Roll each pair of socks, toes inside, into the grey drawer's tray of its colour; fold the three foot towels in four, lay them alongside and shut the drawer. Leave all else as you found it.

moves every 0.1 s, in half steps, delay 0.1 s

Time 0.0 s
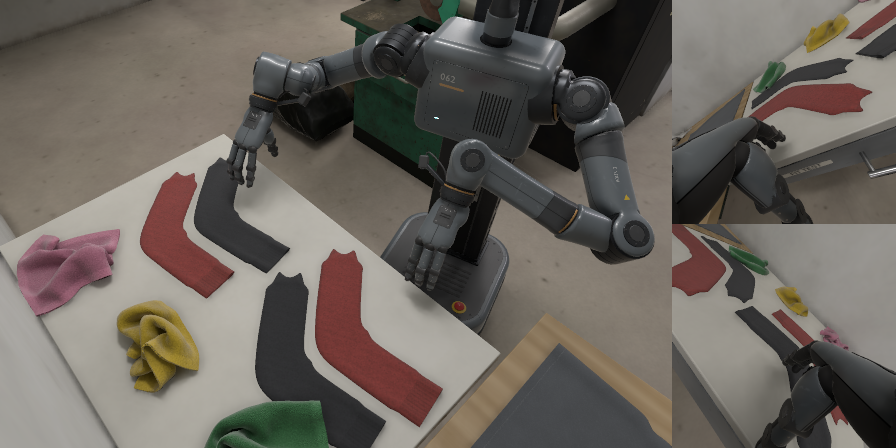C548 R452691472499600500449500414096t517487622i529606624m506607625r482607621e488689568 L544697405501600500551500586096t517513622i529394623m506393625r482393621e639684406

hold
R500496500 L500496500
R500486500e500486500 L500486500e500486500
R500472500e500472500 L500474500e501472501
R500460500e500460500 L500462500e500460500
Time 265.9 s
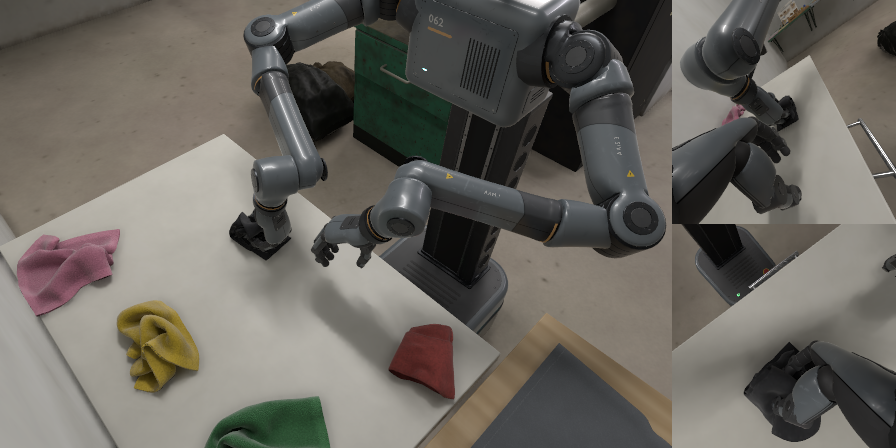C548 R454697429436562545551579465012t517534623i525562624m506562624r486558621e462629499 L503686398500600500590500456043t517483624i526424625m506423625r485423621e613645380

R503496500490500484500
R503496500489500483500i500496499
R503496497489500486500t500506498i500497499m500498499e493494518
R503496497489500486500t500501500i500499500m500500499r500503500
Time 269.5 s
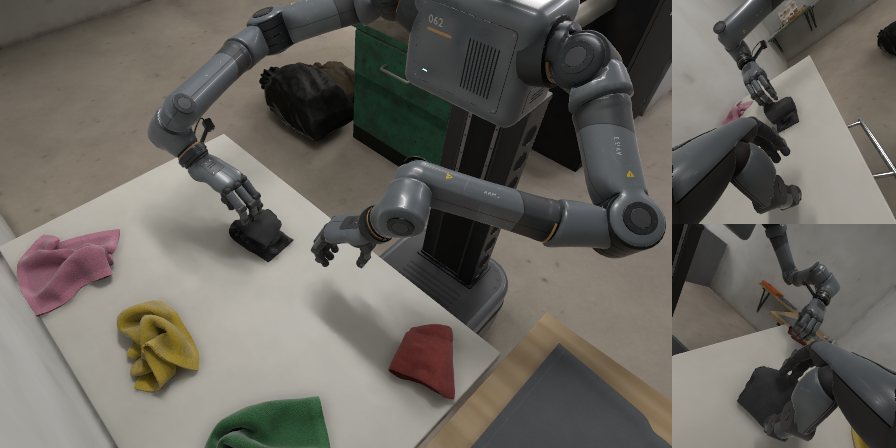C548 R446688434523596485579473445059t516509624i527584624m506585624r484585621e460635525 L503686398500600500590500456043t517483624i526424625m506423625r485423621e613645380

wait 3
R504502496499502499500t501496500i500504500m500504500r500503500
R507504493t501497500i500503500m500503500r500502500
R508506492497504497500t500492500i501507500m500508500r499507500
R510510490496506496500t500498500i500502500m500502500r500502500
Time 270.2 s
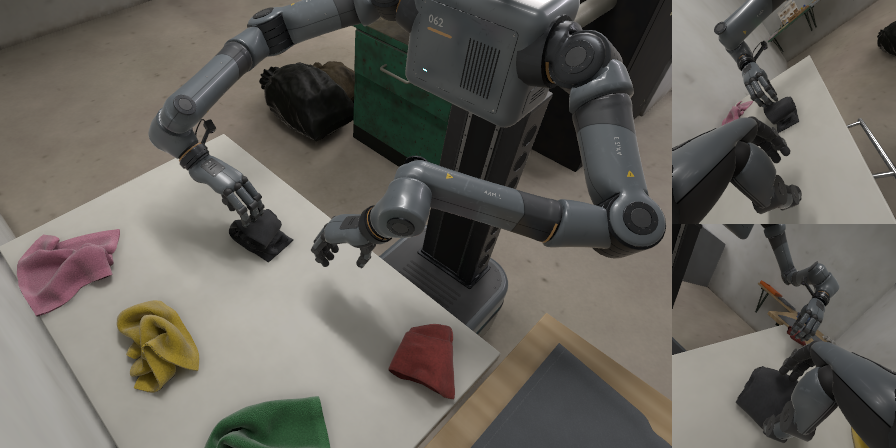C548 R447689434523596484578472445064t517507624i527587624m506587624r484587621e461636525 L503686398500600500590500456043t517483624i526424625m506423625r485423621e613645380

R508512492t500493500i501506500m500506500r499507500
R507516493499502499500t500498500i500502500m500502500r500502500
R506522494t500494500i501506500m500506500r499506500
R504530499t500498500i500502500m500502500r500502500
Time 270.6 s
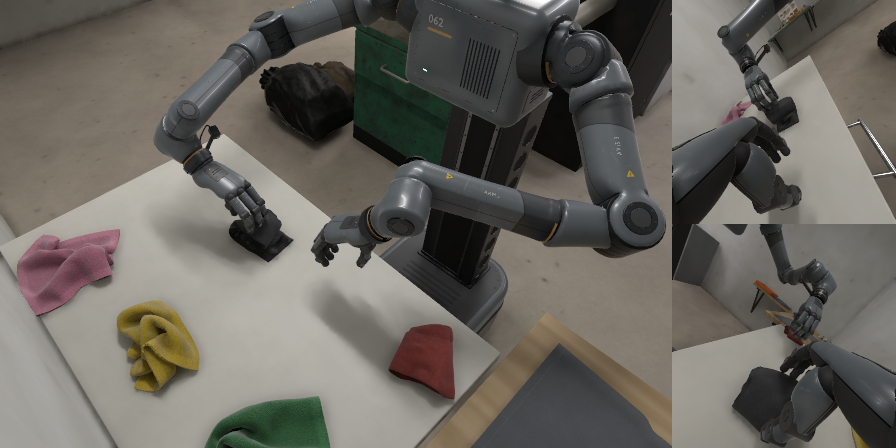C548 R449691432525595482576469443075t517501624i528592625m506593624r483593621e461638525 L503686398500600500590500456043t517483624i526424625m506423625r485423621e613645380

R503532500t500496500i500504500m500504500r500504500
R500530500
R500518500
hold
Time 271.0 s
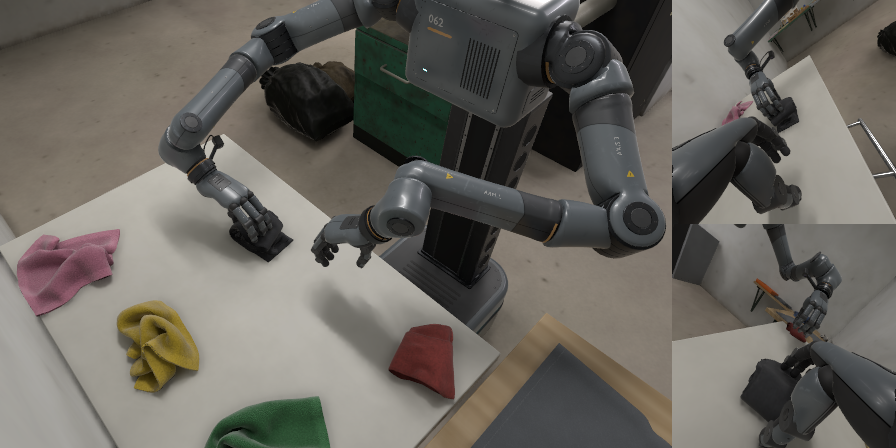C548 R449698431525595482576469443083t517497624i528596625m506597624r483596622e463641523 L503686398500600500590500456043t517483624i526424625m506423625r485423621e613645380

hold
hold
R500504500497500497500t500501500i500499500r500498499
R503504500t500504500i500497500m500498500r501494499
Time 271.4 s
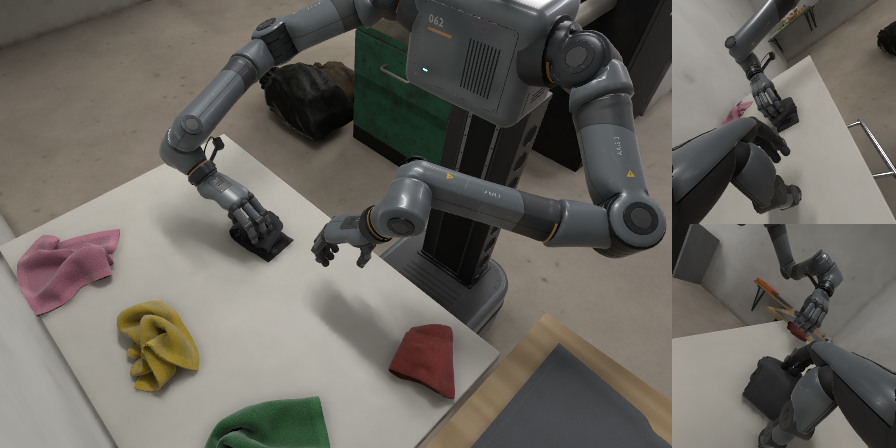C548 R450698431525595481576469443084t517496624i528597625m506597624r483597622e463641523 L503686398500600500590500456043t517483624i526424625m506423625r485423621e613645380

R504504499497500494500t500509501i500495501m500497500
R504506499497500494500r500496500
R503506497497500494500t501511501i500494501m500496500r500497500
R504506499496500496500t500506500i500497500m500498500
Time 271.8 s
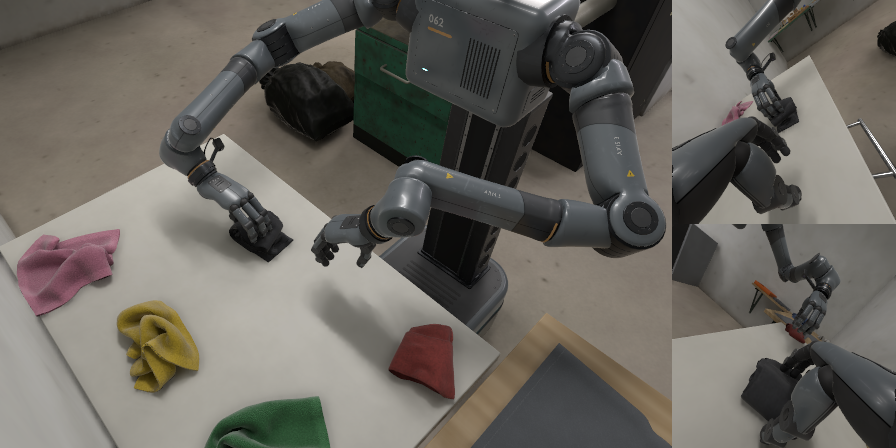C548 R450698431527594480575466444076t517501624i528592625m506594624r483591621e463641523 L503686398500600500590500456043t517483624i526424625m506423625r485423621e613645380

R506506497496500496500t500507500i500496500m500497500r500498500
R504506499497500494500t500507500i500496500m500496500r500497500
R504506499497500494500t500507500i500495500m500495500r500496500
R506506497497500494500t501507500i500495500m500495500r500495500
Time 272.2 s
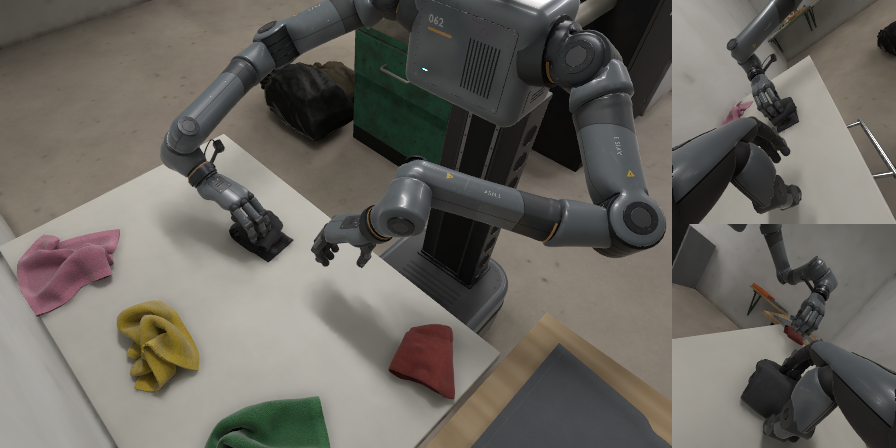C548 R450698430529593478574463444063t517509624i527587626m506590624r484588621e463642523 L503686398500600500590500456043t517483624i526424625m506423625r485423621e613645380

R506506497496500496500t501506499i500494499m500495500r500495500
R504504499496500496500t500506499i500494499m500495500r501494500
R503504497497500494500t500506499i500494499m500494500r501494500
R503502497497500494500t500507499i499493499m500493499r501493500
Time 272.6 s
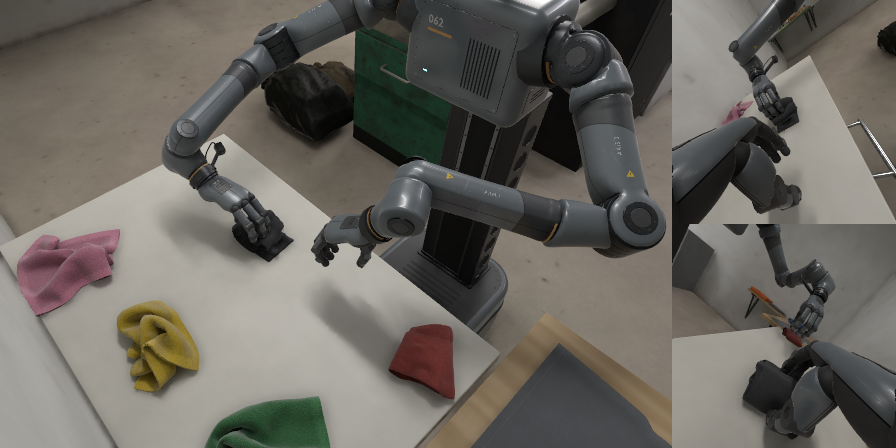C548 R451699430532592476573460445049t517517623i527581625m506584624r484582621e464643522 L503686398500600500590500456043t517483624i526424625m506423625r485423621e613645380

R503502497496500496500t500506500i500494500m500494500r501494500
R503502500497500497500t500506500i500494500m500494500r501494500
R503502500496500496500t500506499i500495500m500495500r500495500
R500502500497500494500t500506499i500494500m500495500r500495500
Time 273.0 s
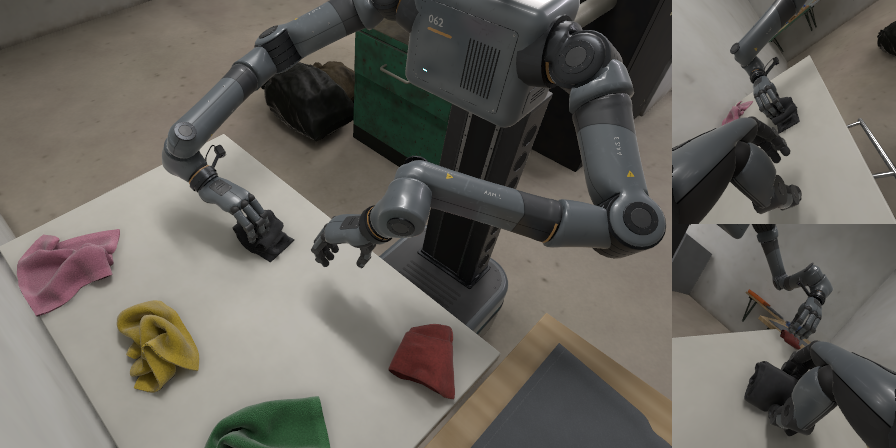C548 R452699429535590474572457446035t517524623i526574624m506577624r485574621e464644521 L503686398500600500590500456043t517483624i526424625m506423625r485423621e613645380

R500502500497500494500t500506499i500494499m500495499r500495500
R500502500496500496500r500495500e499498496
R500502500494500494500t500505499i500496499m500496499r500496500
R500502500496500493500i500496500m500496500r500497500
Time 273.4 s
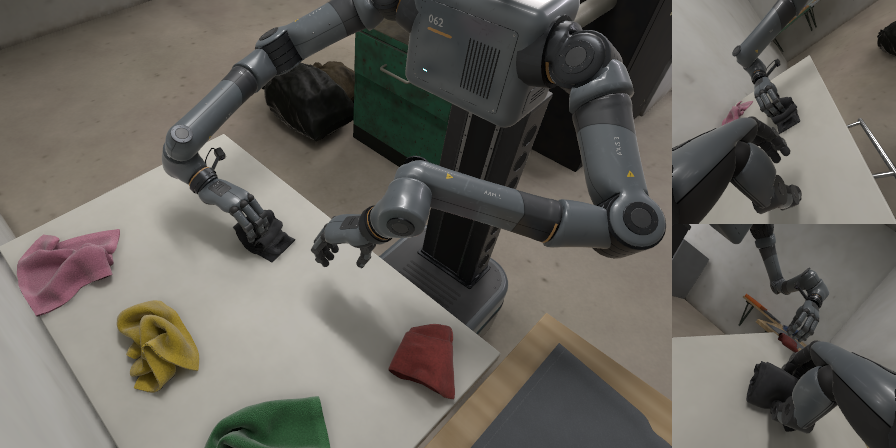C548 R452700429538588471570452447026t517528622i526569624m506572623r486568621e465645521 L503686397500600500590500456043t517483624i526424625m506423625r485423621e613645380

R500504500497500494500r500498500
R500504500496500496500t500503500i500497500r500498500
R500502500496500496500t501504500i500496500m500497500r500497500
R500502500497500494500
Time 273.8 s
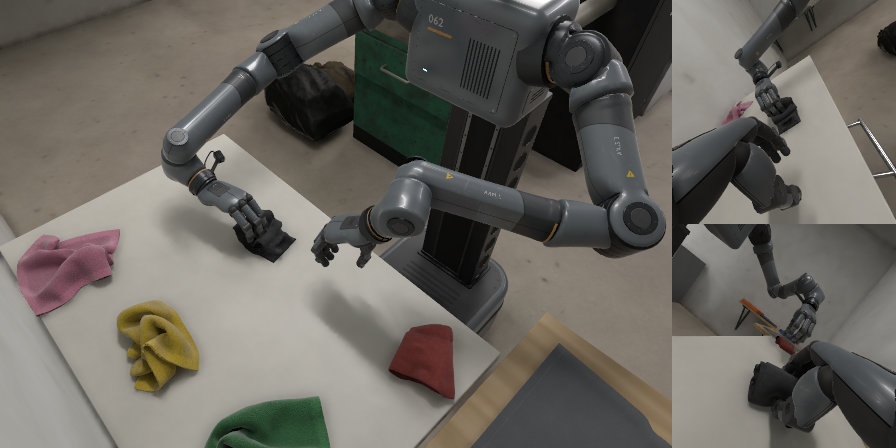C548 R452700429542585468568447449020t517531622i525566624m506569624r486566621e465646519 L503686398500600500590500456043t517483624i526424625m506423625r485423621e613645380

Rt500504499i500496499m500497500r500497500
R500502500499500499500t500505499i500495499m500496500r500497500
hold
Rr500498500
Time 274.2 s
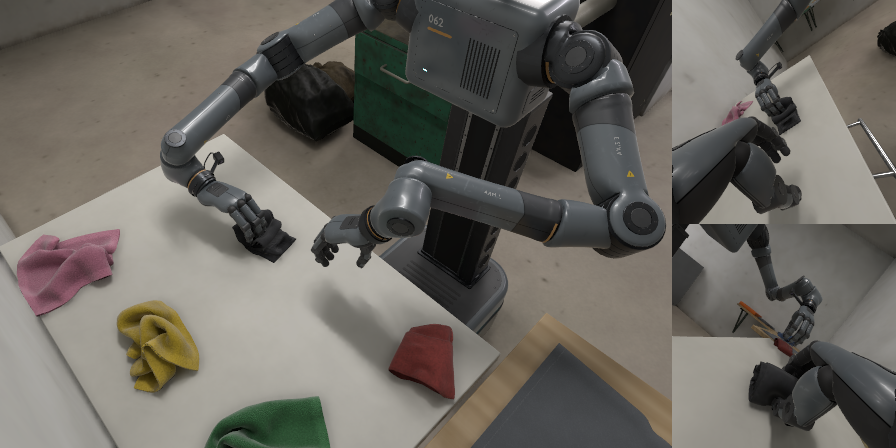C548 R452700429544584467567445450016t517532622i525564624m506566624r486563621e466646518 L503686398500600500590500456043t517483624i526424625m506423625r485423621e613645380

R501500499t501505499i500496499m500497499r500498500
Rr500498500
R501500499t501506499i500496499r500498500
hold
R503502500i500495499
Rr500498500
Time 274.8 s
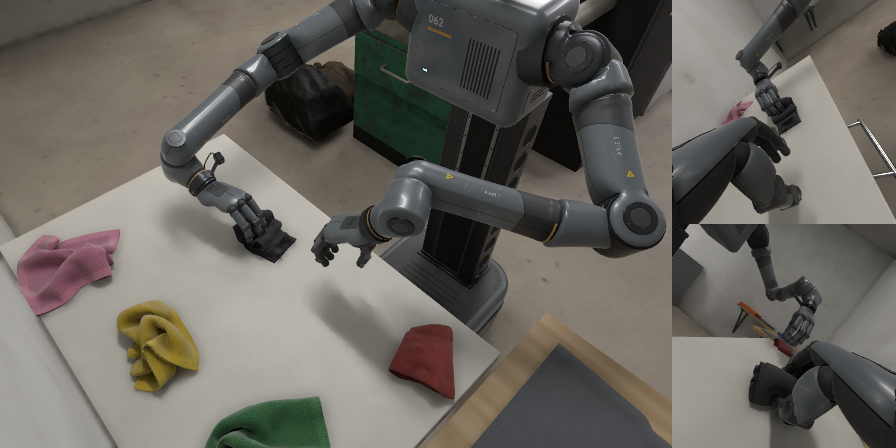C548 R452700429544584467567445450014t517533622i525564624m506565624r486561621e466647518 L503686398500600500590500456043t517483624i526424625m506423625r485423621e613645380

R501500499m500497500
hold
Rt500506499
Ri500495499m500497499
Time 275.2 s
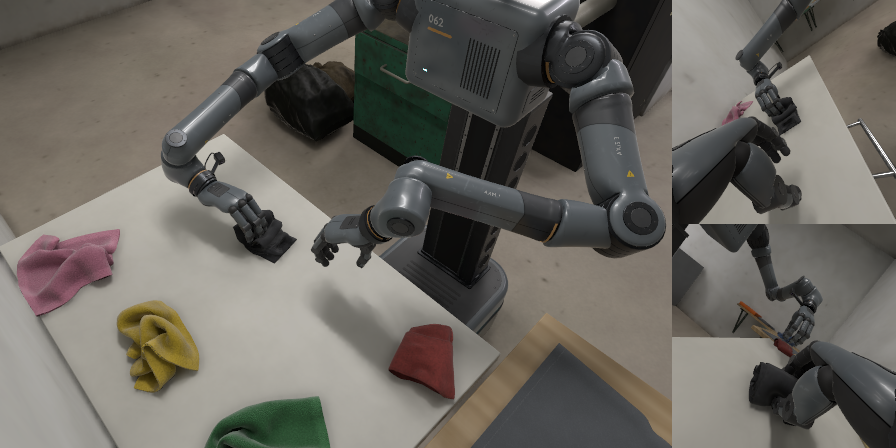C548 R453700429544584467567445450014t517533622i525563624m506564624r486560622e466647518 L503686398500600500590500456043t517483624i526424625m506423625r485423621e613645380

Rr500498499
Rt501507498i500494499m500497499
R500502500m500496499
Rr500498500
hold
Rt501508498i499494498r500498500
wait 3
R501494499504500507500
R503488497511500514500
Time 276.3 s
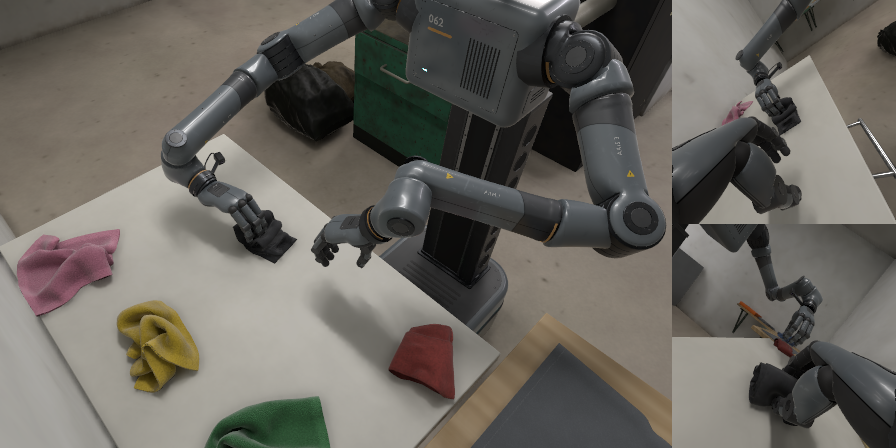C548 R453700429544584467567445450013t517534623i525562624m506563625r486559621e466647518 L503686398500600500590500456043t517483624i526424625m506423625r485423621e613645380

R506482497516500521500
R506478497518500524500
R507476496520500528500
R507476493521500530500
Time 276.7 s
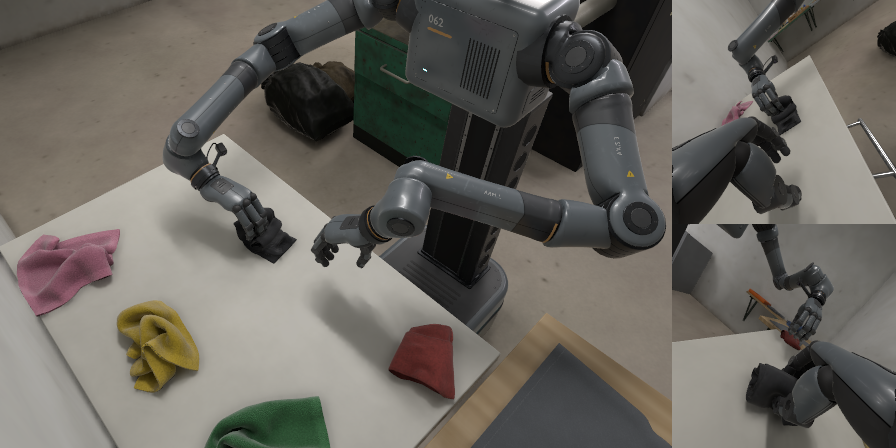C548 R453697429531592477574461445012t517534623i525562624m506562624r486558621e463642523 L503686398500600500590500456043t517483624i526424625m506423625r485423621e613645380

R507480493521500530500e484460504
R510484493521500527500
R511486492521500527500m500497499
R514488489520500528500
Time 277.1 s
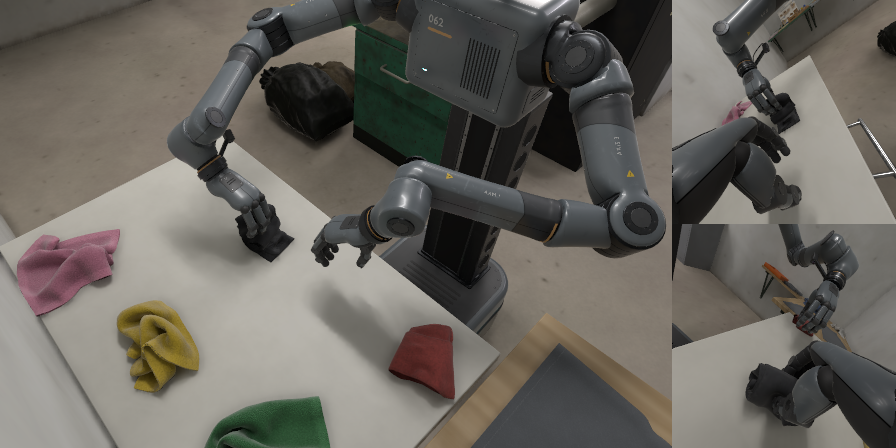C548 R454693428510599492579487440012t517534623i525562624m506562624r486558621e460634524 L503686398500600500590500456043t517483624i526424625m506423625r485423621e613645380

R517488489520498528500
R520490489520498528500r500499500
R521492487523500528500
R521494487523500528500
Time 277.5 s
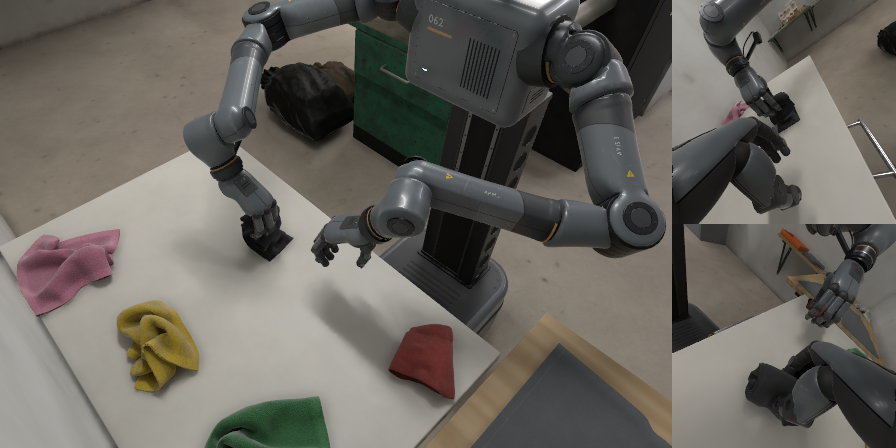C548 R457691426489599508579514441012t517534623i525561624m506562624r486558621e459630520 L503686398500600500590500456043t517483624i526424625m506423625r485423621e613645380

R520496486520498528500
R520500486520498528500e501482456
R523504486521500530500
R524508484521500530500
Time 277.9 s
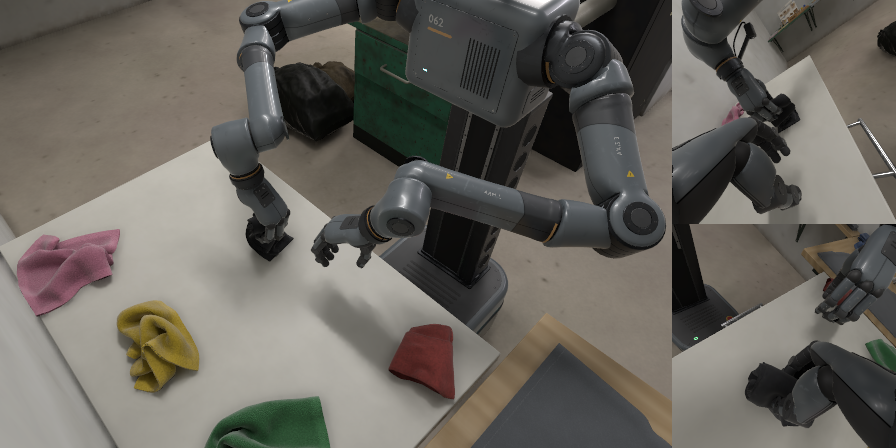C548 R460690424469592524574539445012t517534623i525561624m506562624r486558621e459626511 L503686398500600500590500456043t517483624i526424625m506423625r485423621e613645380

R525514483521500530500i500495499
R525516483523500531500
R525518483523500528500
R523518486520498525500i500495499r500499499
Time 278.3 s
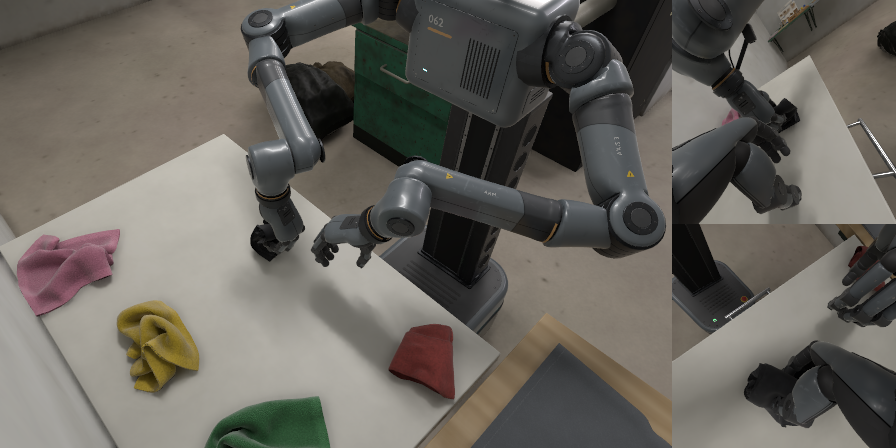C548 R465692421449577538562563453011t517533623i525561624m506562624r487557621e462626498 L503686398500600500590500456043t517483624i526424625m506423625r485423621e613645380

R518516487514498520500
R514512491510500516500m500497499
R507508496506500508500i500494498r500499500
hold
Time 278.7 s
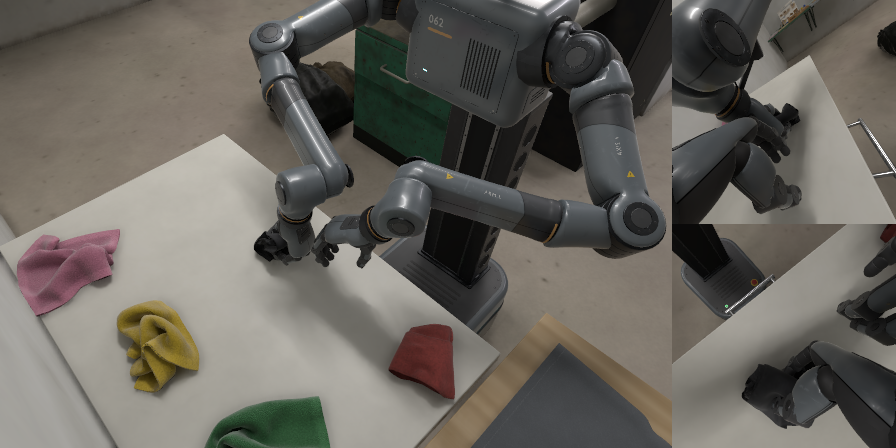C548 R468695418438563547550577462011t517533623i525561625m506561624r487557621e467627487 L503686397500600500590500456043t517483624i526424625m506423625r485423621e613645380

R500500500
Rt501509498
hold
hold
Rt501510497r500499500
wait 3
Rr500499500
hold
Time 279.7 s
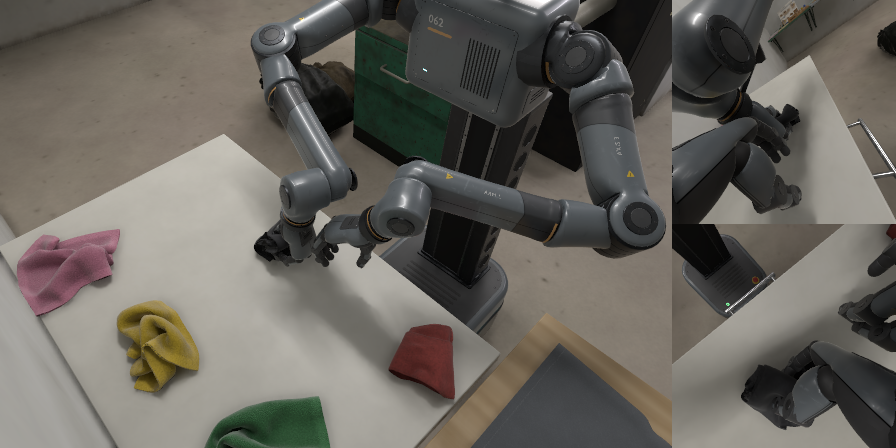C548 R469696418437562547550578463011t517533623i525560624m506561624r487556621e467627486 L503686398500600500590500456043t517483624i526424625m506423625r485423621e613645380

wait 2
R500506500
R500510500
R501508501496500493500
R503500500490500487500
R501498499489500486500t501507498i500496499m500498500r500501500
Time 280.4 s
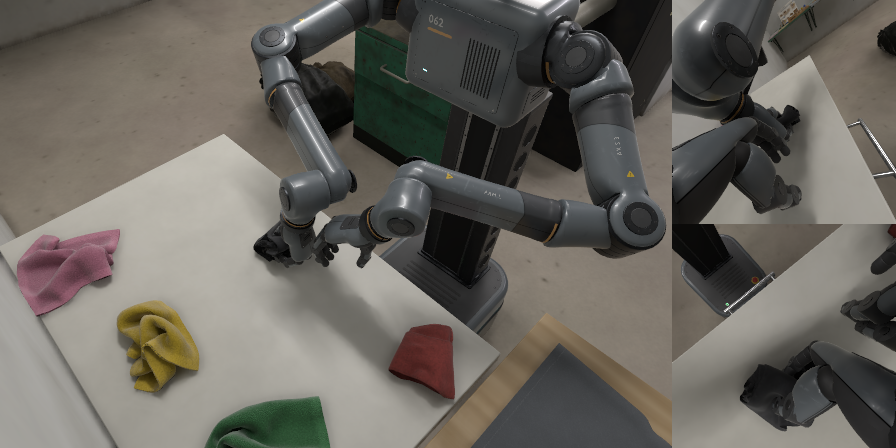C548 R469697418439564546551577462011t517533623i525560624m506561624r487556621e467628487 L503686397500600500590500456043t517483624i526424625m506423625r485423621e613645380

R501498499489500486500t500501500i500501500m500501500r500505500
R503498500490500484500t500495500i501505500m500505500r499509499
R504496499490500484500t500497500i500503500m500503500r499507499
R503498497489500486500t500491500i501508500m500508500r499509500
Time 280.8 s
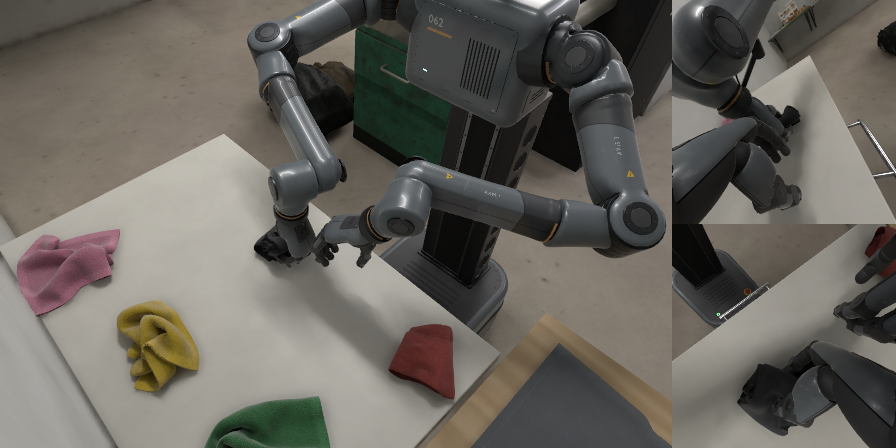C548 R470697417446574540559567456015t517531624i525563625m506563624r486561621e465628492 L503686398500600500590500456043t517483624i526424625m506423625r485423621e613645380

R501498499487500484500t500496500i500504500m500502500r500503500
R501498499490502484500t500490500i501508500m500507500r499507500
R504498496490502484500t500495500i500502500m500502500r500502500
R507498496489500486500t500490500i501506500m500507500r499508500
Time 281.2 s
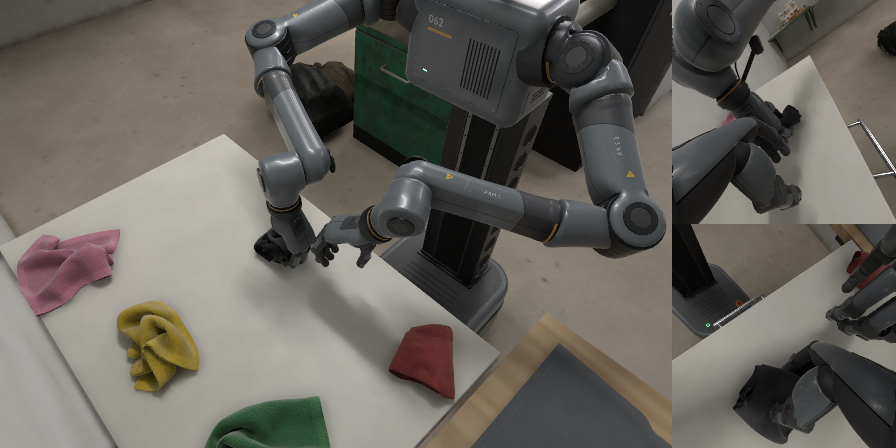C548 R470697417455583534566556450029t517524624i526570625m506568625r486568621e463629497 L503686398500600500590500456043t517483624i526424625m506423625r485423621e613645380

R506498497489500486500t500498500i500501500m500502500r500503500
R504498496490500487500t500495500i501506500m500507500r499508500
R506498497490500487500t500496500i501506500m500507500r499507500
R504500499494500492500m500506500
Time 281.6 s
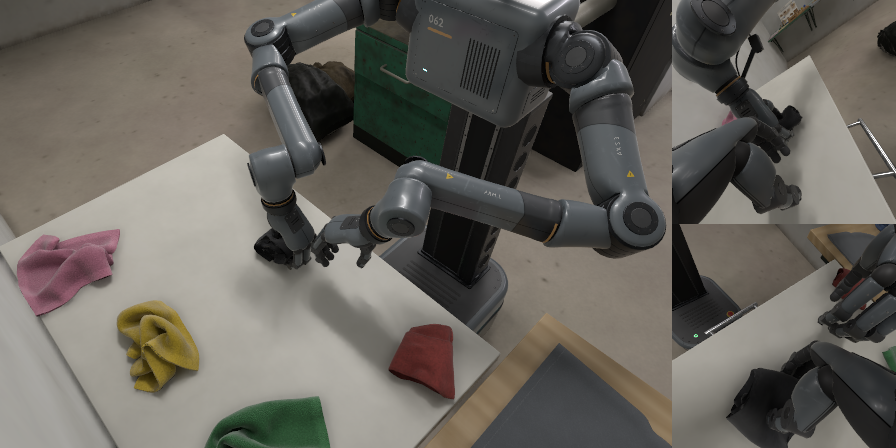C548 R472697416464589527571545446041t517517624i526574625m506574625r485574621e462631501 L503686398500600500590500456043t517483624i526424625m506423625r485423621e613645380

R500500500t500498500r500503500e497492503
Re499492499
hold
hold
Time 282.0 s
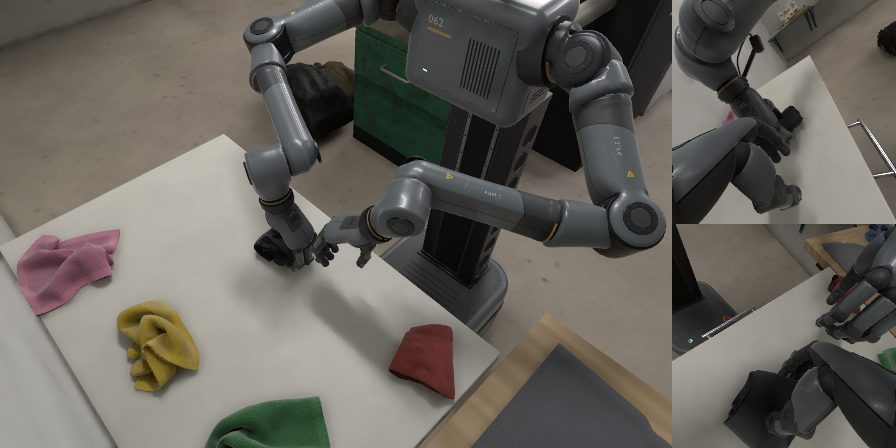C548 R472697415467591525573541445050t517513624i527579625m506580625r484580621e462630502 L503686397500600500590500456043t517483624i526424625m506423625r485423621e613645380

hold
R501494499497500497500t500498500i500502500m500502500r500502500 L507500499500496500500
R503490497494500494500 L516500499500490503500t500499500r500501500
R504484499493500490500t500497500i500504500m500504500r500503500 L523500500501484504500i500501500m500501500
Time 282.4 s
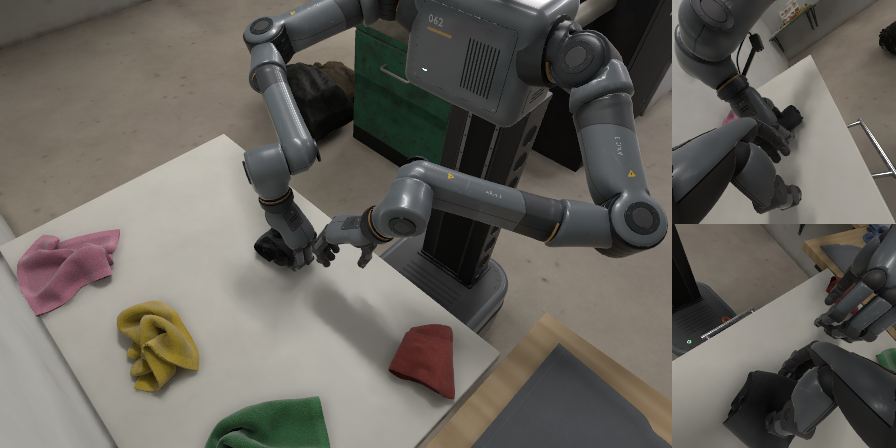C548 R473696415469592523574539445051t517513624i527580625m506581625r484581621e462630502 L504686397500600500591501457043t517483624i526424625m506423625r485423621e613645380

R503480500491500489500i500502500m500502500 L525500503503480506500t500498500i500502500m500502500r500502500
R496474501487500484500t500497500i500503500m500503500r500503500 L527500504503478506500t500496500
R493472504486500480500 L525500506503476506500t500498500i500502500m500502500r500502500
R489468508483502477500t500497500i500502500m500502500r500502500 L524500510501474507500t500497500i500502500
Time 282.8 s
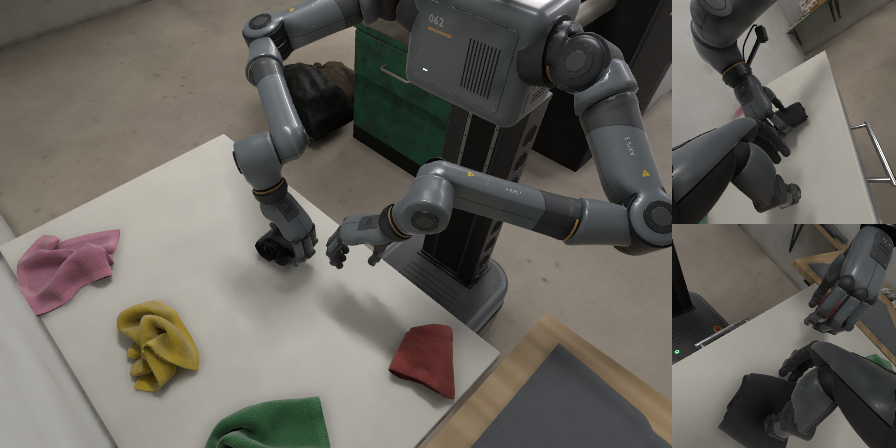C548 R473691415478596516577527442057t517510624i527583625m506584625r484584621e461630506 L509686398495600502596505472039t517481624i526425625m506425625r485425621e622646382

R487468510483502477500i500502500m500502500r500502500 L524500513501472507500t501493499i500504499m500502499r500502499e541510518
R484476513489500483500t500498500i500502500m500502500r500502500 L520500520500474508500t500498500i500501500m500501500
R483488514493502487500t500498500i500502500m500502500r500502500 L514502525500474508500t500495499i500503500m500502500r500501500
R477494517494504492500t500497500i500503500m500503500r500503500 L509506534500472508500t500503500i500500501
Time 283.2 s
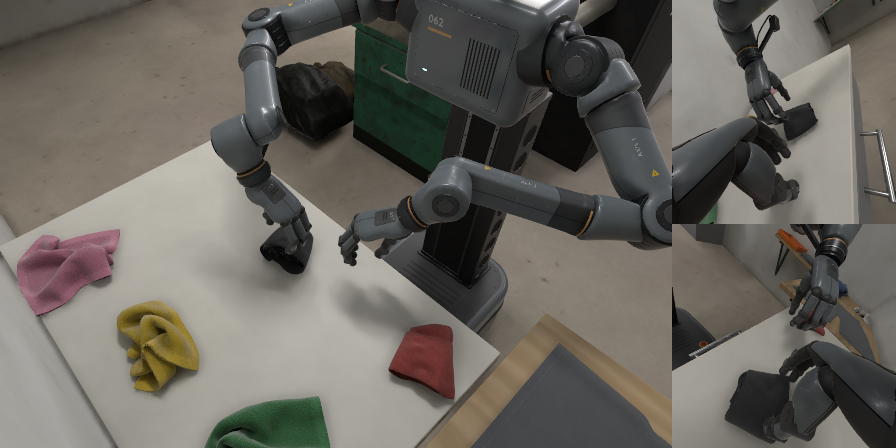C548 R471686417492600506580510440062t517507624i527586625m506586625r484586621e459631513 L514686401489599501599511492033t517476623i526428624m506427624r485427621e631649386

R472494523497506494500 L504508544500470511500t500502500r500501500
R469494525496510496500t500496500i500504500m500504500r500504500 L501506552499468513500
R466496528496512496500m500502500r500502500 L501508558497468511500i500501499
R465496530497512497500t500495500i500504500m500504500r500504500 L499510561496468513500m500501500
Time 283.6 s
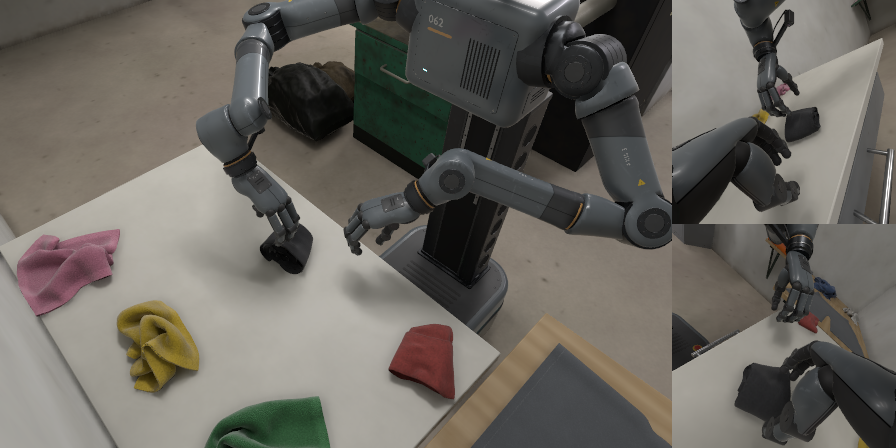C548 R465684421497600502576504435069t516504624i527589625m506590625r484590621e459630520 L514687411481598497597519514033t517478623i526428625m506428624r485428621e634660397

R465496530500512497500t500497500 L497514562496466513500t500501500i500501500m500499500r500501500
R466498528499512499500t500496500i500504500m500505500r500504500 L497516562496466513500t500497500i500502500m500501500
R470498527497512497500m500503500 L499516561494468514500t500499500i500500501
R475498523497510497500t501497500i500503500m500503500r500503500e500488528 L501518555493472513500t500497500i500501500
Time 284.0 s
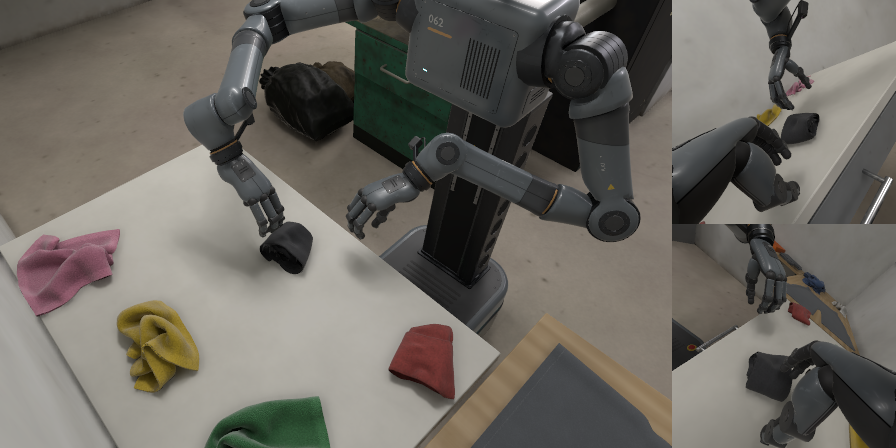C548 R457684428499600501570501429078t516500624i528593625m506594625r483594621e459629527 L514690425473596489588529537032t517477623i526430625m506428624r485429621e632674415

R479498518499508499500i500502500m500502500r500503500 L504520549492474511500t500501500i500499500
R486500511500506500500i500502500 L506522540493478510500
R492500506t500499500r500501500 L509524531494480508500
L513536524494482508500e511502528
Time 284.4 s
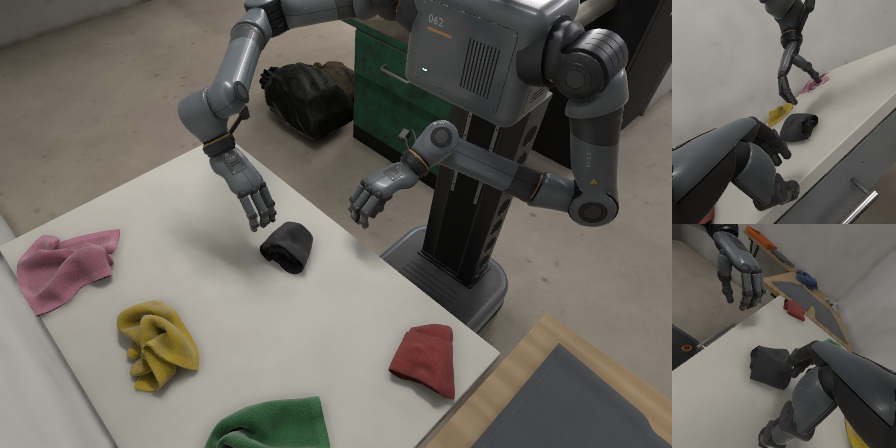C548 R453683431500600500566500425082t517497624i528596625m506596625r483597621e459628532 L514695435468592479577538551031t517477623i526429625m506429624r485429621e632680430

L516548521494484508500
L517560517493486507500
L514566514493488507500
L513560510494490506500
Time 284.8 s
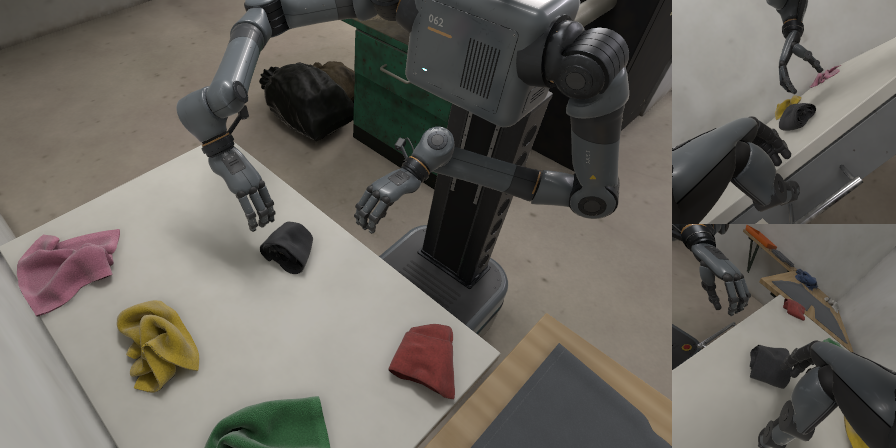C548 R453683431500600500566500425083t517497624i528597625m506596625r483597621e459627532 L518705439466589470568545558032t517477623i526429625m506429624r485429621e635680436

L511546506499492504500
L506526503
L501508501500500500500
hold
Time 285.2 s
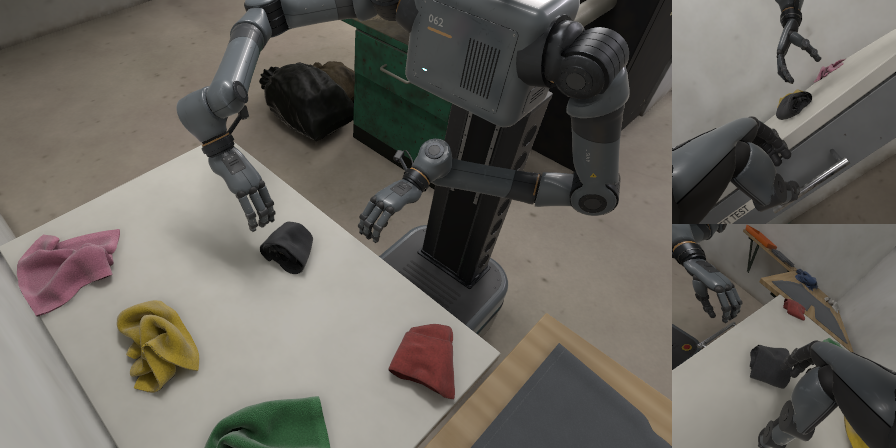C548 R453683431500600500566500425083t517497624i528597625m506596625r483597621e459627532 L519714440465588467564548560032t517477623i526429625m506429624r485429621e636680438

hold
L497506497
L494514494r500501500
L490518493t500496500i500502500m500501500
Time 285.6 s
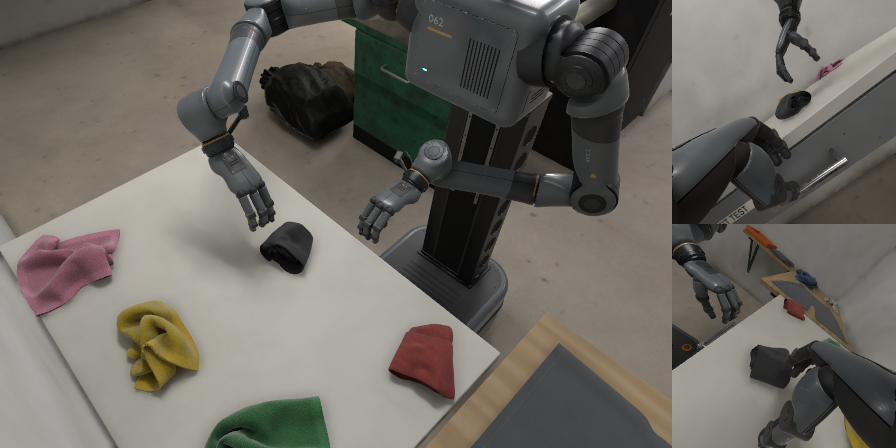C548 R453683431500600500566500425083t517497624i528597625m506596625r483597621e459627532 L519715440465588467564548560032t517477623i526429625m506429624r485429621e636680438

L490522493t500499500i500501500
L490526493t500495500i500503500m500502500e486504492
L489526492t500501500i500499500m500501500e484504490
L490524493i500499500
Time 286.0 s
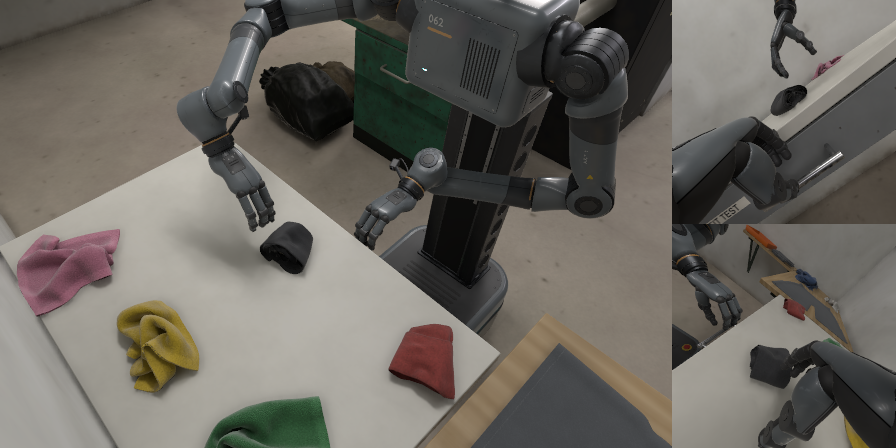C548 R453683431500600500566500425083t517497624i528597625m506596625r483597621e459628532 L517720438465588467564548560027t517474623i526431625m506431624r485430621e634681437

L493524496i500499500
L494524497
L496522499
L496522499
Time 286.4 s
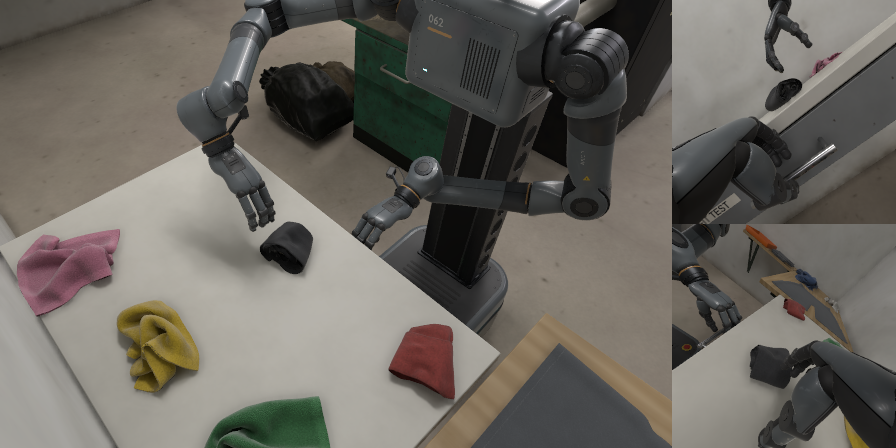C548 R453683431500600500566500425083t517497624i528597625m506596625r483597621e459628532 L515725437465588467564548560029t517476623i526430625m506431624r485430621e631682436

L496520499r500501500
L499516499t500496500i500502500m500501500
L499512499t501491499i500505499m500501500
L499508499t501486497i499508498m500503499
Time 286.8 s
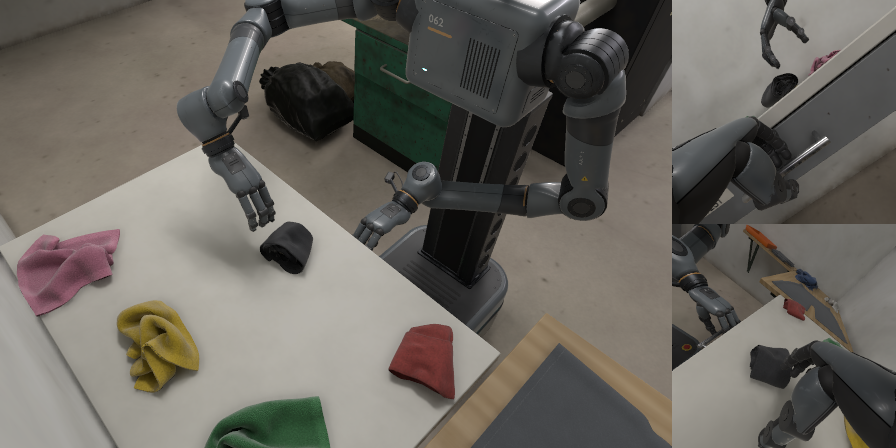C548 R453683431500600500566500425083t517497624i528597625m506596625r483597621e459627532 L515729437465588467564548560027t517475623i526431625m506432624r485431621e630682436

Lt500502500i500499500m500498500
Lt499507501m500497501
Lt499505502i500499501m500500501r500502500
Lt500499501i500503501m500503501r500504500
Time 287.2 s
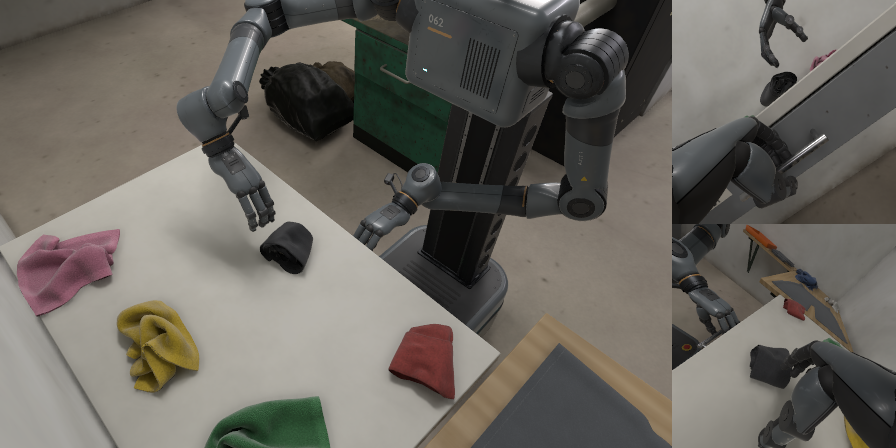C548 R453683431500600500566500425083t517497624i528597625m506596625r483597621e459628532 L514730437465588467564548560024t517473623i525432624m506433624r485431621e630682436

Lt500496500m500504500r500504500
Lt500495500i500505500m500505500r500504500
Lt500496500i499506500m500505500r500504500
Lt500496500i499506500m500505500r500504500
